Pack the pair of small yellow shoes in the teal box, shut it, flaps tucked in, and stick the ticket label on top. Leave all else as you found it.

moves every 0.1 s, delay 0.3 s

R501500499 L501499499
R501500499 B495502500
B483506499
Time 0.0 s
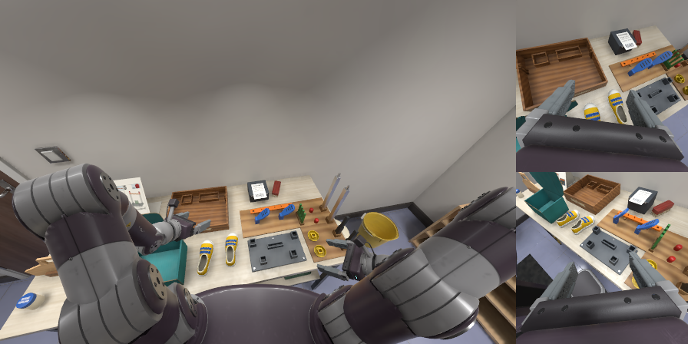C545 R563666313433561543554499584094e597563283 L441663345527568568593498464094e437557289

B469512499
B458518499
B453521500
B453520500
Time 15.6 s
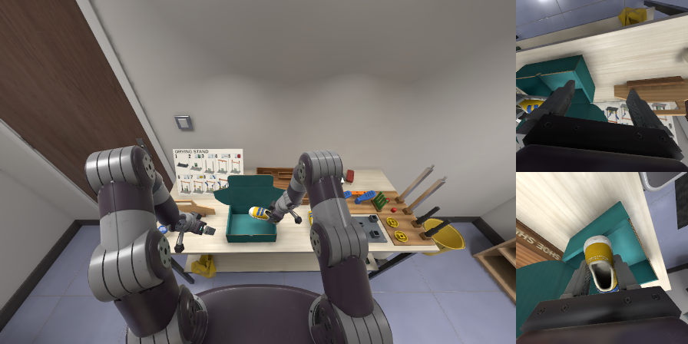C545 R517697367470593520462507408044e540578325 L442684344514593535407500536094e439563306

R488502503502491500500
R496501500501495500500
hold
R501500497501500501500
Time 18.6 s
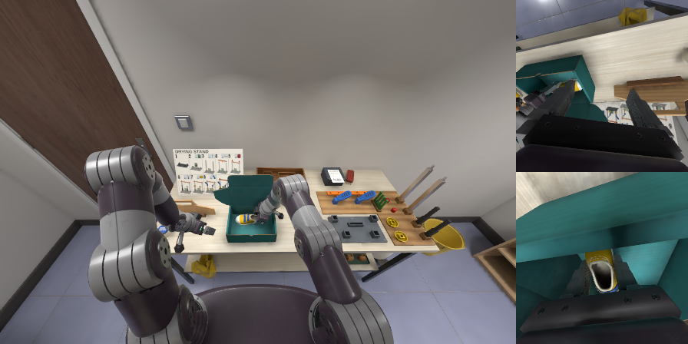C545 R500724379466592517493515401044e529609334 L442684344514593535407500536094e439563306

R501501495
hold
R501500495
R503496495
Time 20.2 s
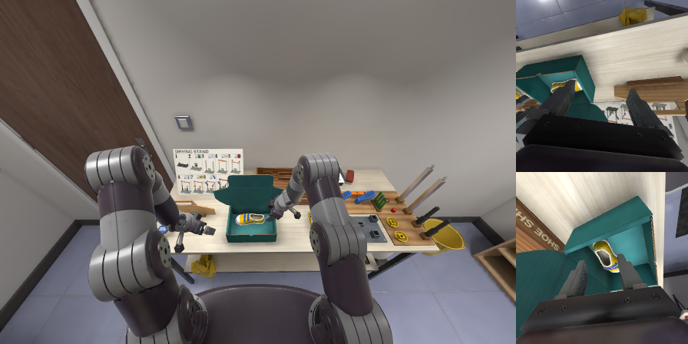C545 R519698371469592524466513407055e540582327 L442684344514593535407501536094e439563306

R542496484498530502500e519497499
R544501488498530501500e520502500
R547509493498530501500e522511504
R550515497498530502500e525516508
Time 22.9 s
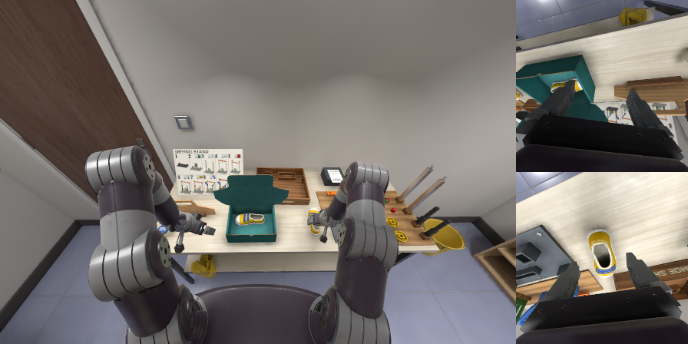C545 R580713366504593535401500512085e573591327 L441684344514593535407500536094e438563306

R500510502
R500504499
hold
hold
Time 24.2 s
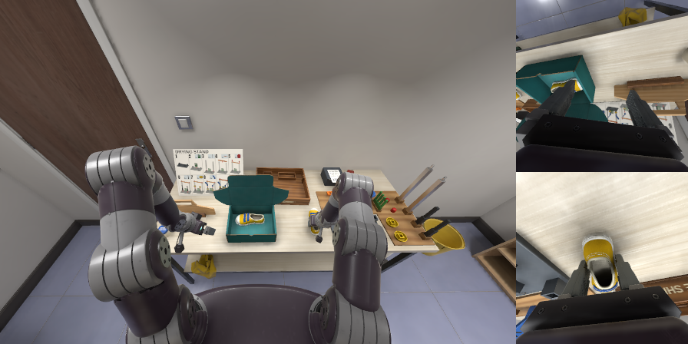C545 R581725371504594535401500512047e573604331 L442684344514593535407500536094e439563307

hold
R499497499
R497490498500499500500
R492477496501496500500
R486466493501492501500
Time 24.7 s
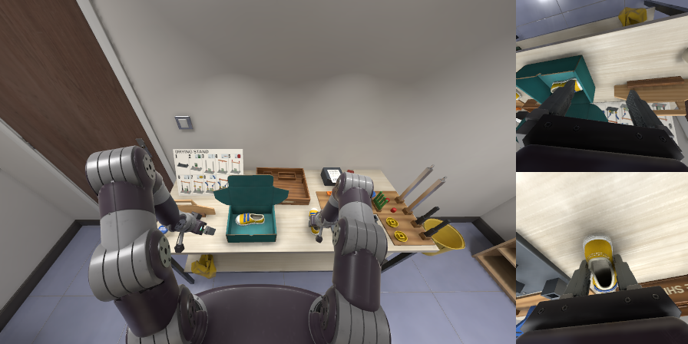C545 R581725371504594534401500512044e573604331 L442685344514593535407500536094e439563306

R475464489500486501500
R464468486499481501500
R456474483499477501500
R452479480500474502500
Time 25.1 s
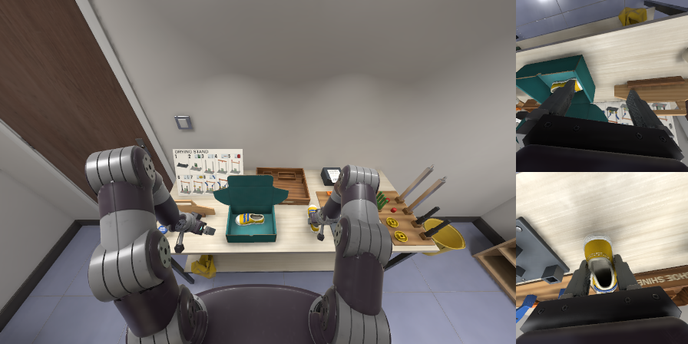C545 R577714369501594535400500503044e571595329 L441684344514593535407500536094e438563306

R450481479500472502500
R450483479499472502500
R452486481499473502500
R454490485500473502500
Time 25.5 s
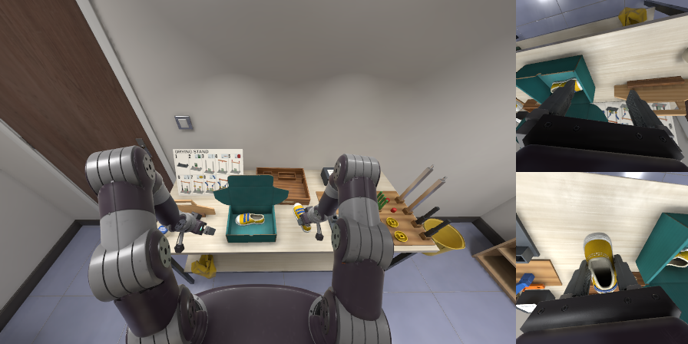C545 R558702363488594532405499468044e563582325 L442685344514593535407500536094e439563306

R457497492500473501500
R459502497499472501500
R461504500499472502500
R462504501500473502500
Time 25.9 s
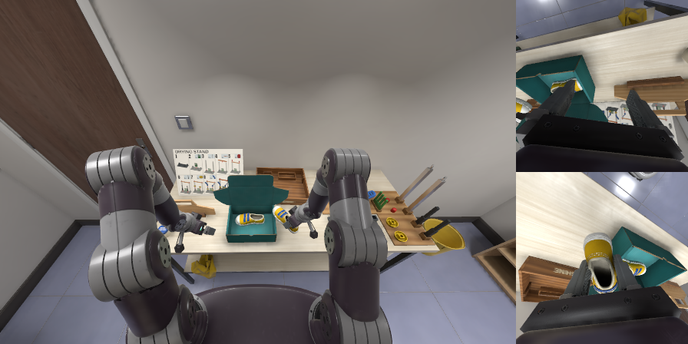C545 R538696358476594524426498432044e553575323 L442685344514593535407500536094e439563306

R463504502500474501500
R463503503501474501500
R465503503501474501500
R469503502500476501500
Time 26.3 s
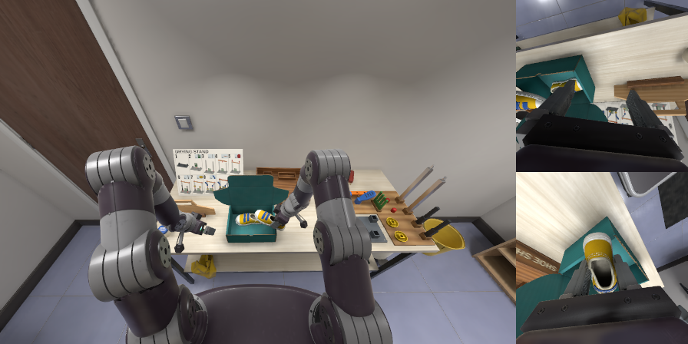C545 R521697360467594511460497408044e544577325 L442685344514593535407500536094e439563306

R477502501500482501500
R486501500500489502500
R494501499
R499500499501499501500
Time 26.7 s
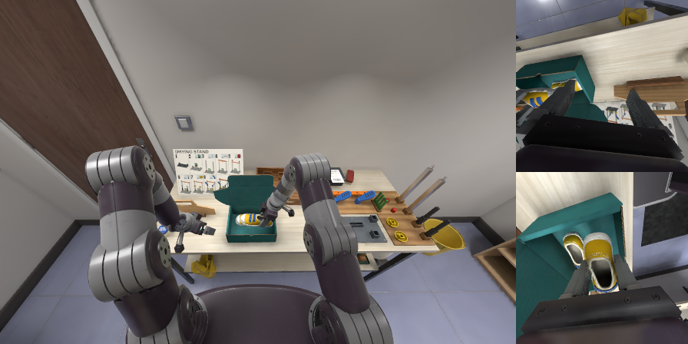C545 R506698362465594498496497400044e535583327 L442685344514593535407500536094e439563306

hold
hold
hold
hold
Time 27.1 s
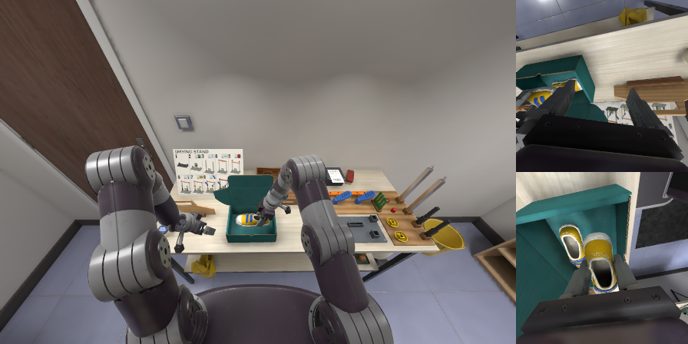C545 R503698363465593496503497400044e533584327 L442685344514593535407500536094e439563306

R501500497
hold
hold
R501501498
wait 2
R500505497499499500500
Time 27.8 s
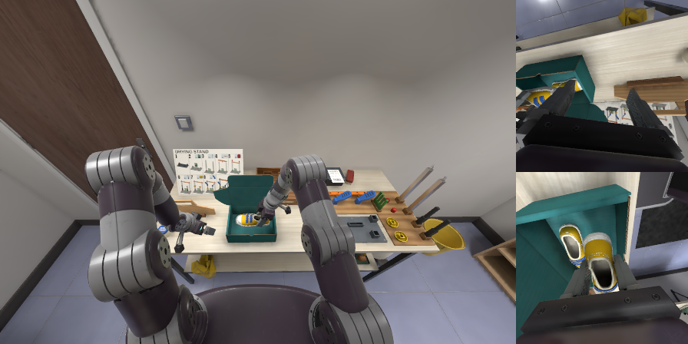C545 R504698363465593496503497400044e533584327 L442685344514593535407500536094e439563306

R500511495498498500500
R500520494498497501500
R500528493497496501500
R500531493
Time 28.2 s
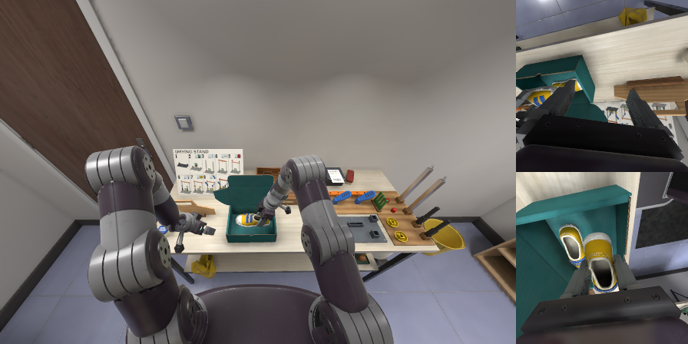C545 R504699363465593495504496400044e533585328 L442685344514593535407500536094e439563306

R500529494499499500500
R501526495
R501523496
R501520498502500501500
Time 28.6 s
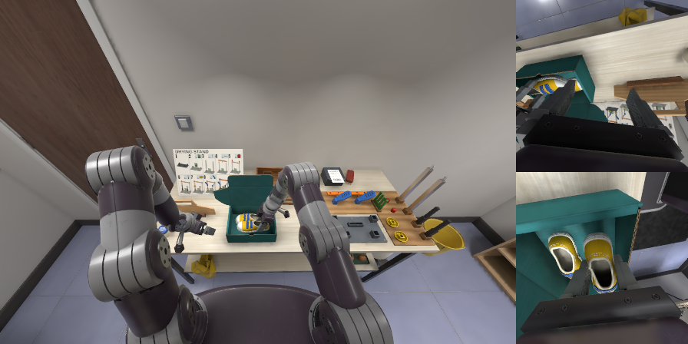C545 R503710361465593490508492401044e532595331 L442685344514593535407500536094e439563306

R500516499502500501500
R500511501503501500500
R501506502503500500500
R501503501502500501500
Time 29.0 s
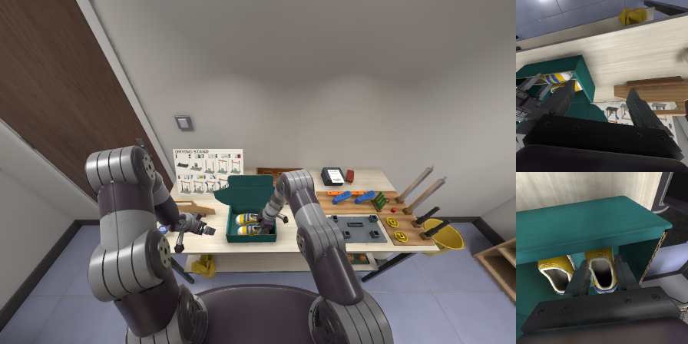C545 R503721360465593489509492401044e531604333 L442685344514593535407500536094e439563306

R500501501502500501500
hold
hold
hold
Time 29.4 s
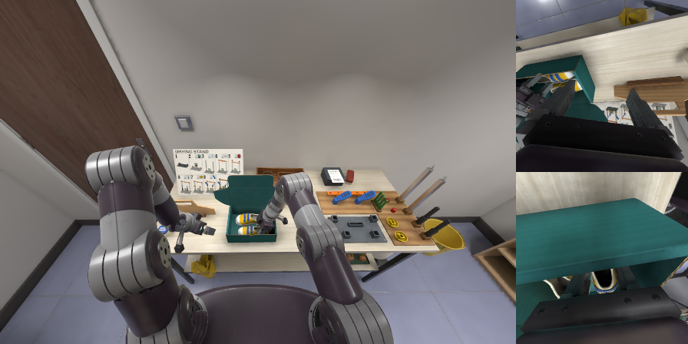C545 R503724362465593492509495401044e531607334 L442685344514593535407500536094e439563306

R501501497500500500511 L501499501501503500460
L500497506501507499460
R500500497 L499493512502512498470
R500499498 L498490518503516497500
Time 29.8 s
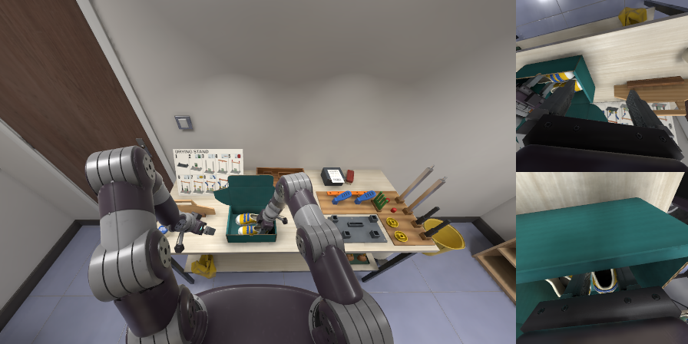C545 R503724362465593493509496400044e531607334 L442684344514593535407500537093e439563306

R502495498 L497488521503519497500
R505488498 L496487522503521497500
R509478499 L496486522503521497500
R512470500 L497486522503520497500
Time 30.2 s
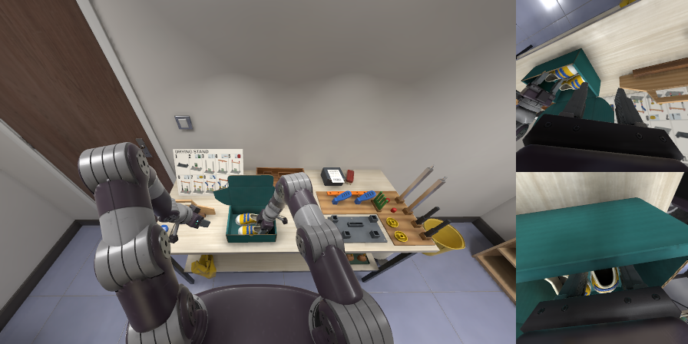C545 R503724362465594493509496400055e531607334 L440680352524591534416502555050e436562307

R516462501500500501500 L500489522503519498500
R519456501500501502500 L502491523503518498500
R523455503501502505500 L506494524503516498500
R526457504501503509500 L510496525503515498500
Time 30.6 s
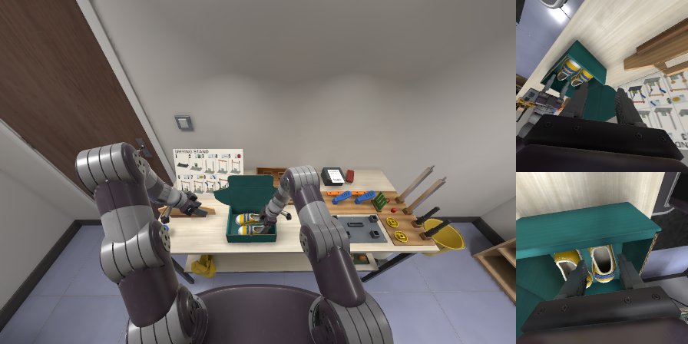C545 R508713363465594494509497400055e534599333 L438674363538588528437502578050e432563309

R529458505501505512500 L511497526503514498500
R531459507501507514500 L511497525503514498500
R532462509501507515500 L511497524502513497500
R533466512502506515500 L509498522502512498500
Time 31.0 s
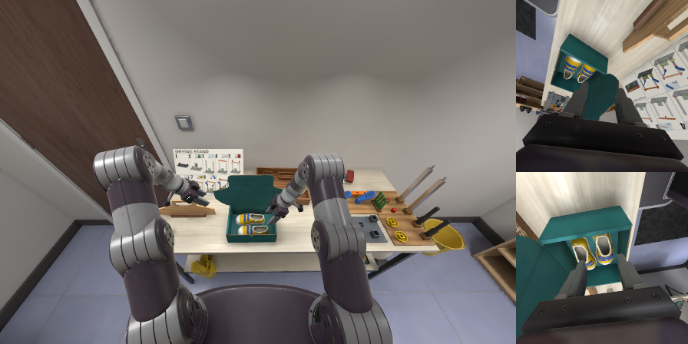C545 R518693365456590497505499400055e544583328 L441671374546586520459501591050e432569314

R533476521502506514500 L507499516502509499500
R533487529502506513500 L505499509502505499500
R532495533501506513500
R529499534501505512500
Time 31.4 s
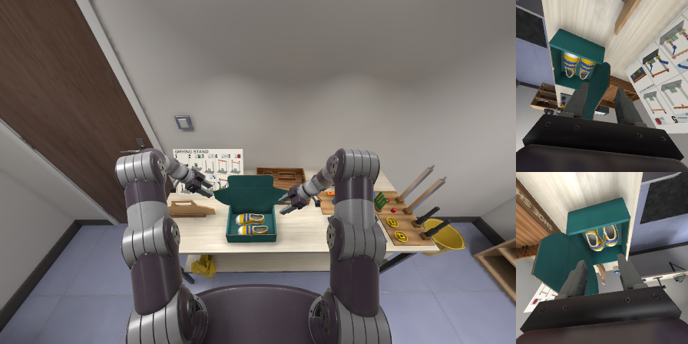C545 R532677371439579504495501400055e560576324 L444670385552585512478500598050e433579321

R522501525502504509500
R513501514502503505500
R505500506501502502500
R501500500
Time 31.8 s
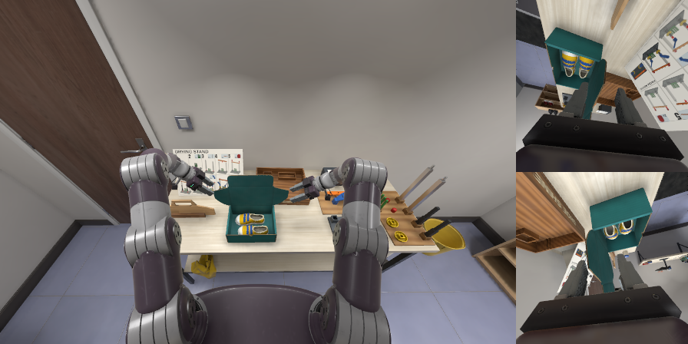C545 R544675384427568509488500401055e572587327 L445670387553584511481499598050e433581323

hold
hold
hold
hold
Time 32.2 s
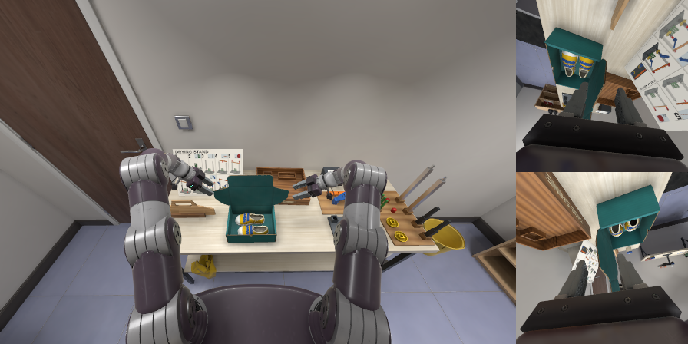C545 R548675388424564512485501401055e575592328 L445670387553584512480499598050e433581323

L500500498
L500500499
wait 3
R497503499500500500495 L502504498
R493508500 L505508498
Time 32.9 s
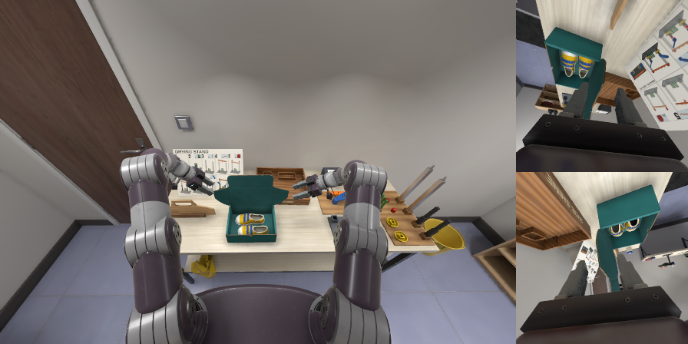C545 R548675388424564512485501401055e575592328 L445670387553584512480499598050e433581323

R488514501 L510516499500501499500
R483519501 L513521499
R482520499 L513522497
R484516497500501500500 L512520494
R489511494 L509513494
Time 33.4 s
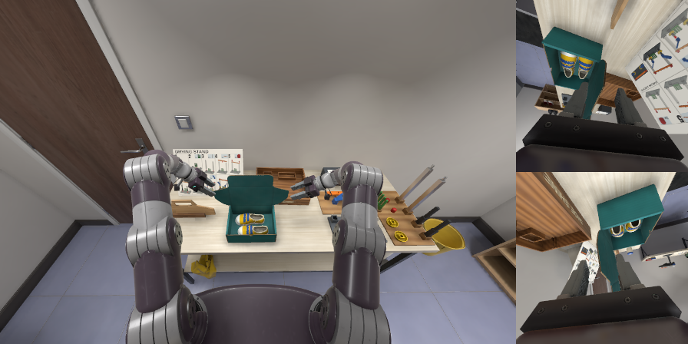C545 R545679389424564512485501401050e573595330 L447673388553584511481499598050e433584325

R494506494 L505507494
R497502496
hold
L500500498
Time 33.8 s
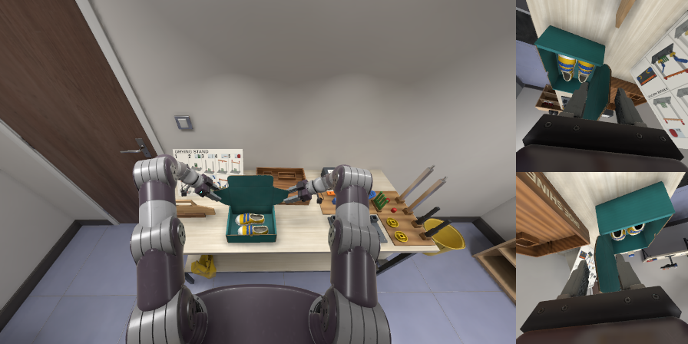C545 R538686389424564512484500401050e570598331 L452682387554584511481499598050e435587327

hold
R500500498500500500495 L501500498500500500495
hold
R500500497500500500495
L500500497500500500495
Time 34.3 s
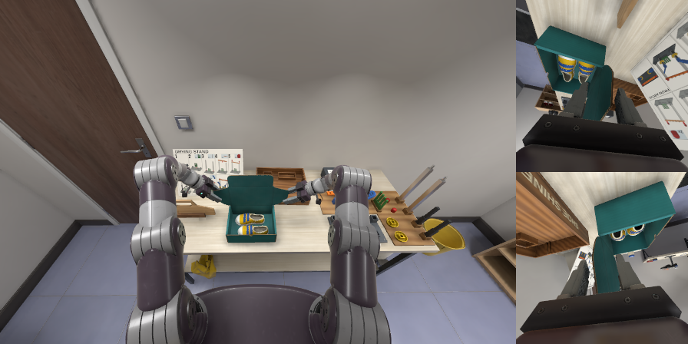C545 R537686388424564512484501401050e570598332 L453682386554584511481499598050e435587327

R499500498501500500495
R499500498 L500500498500500500495
R500500497500500500495
L500501498500500500495
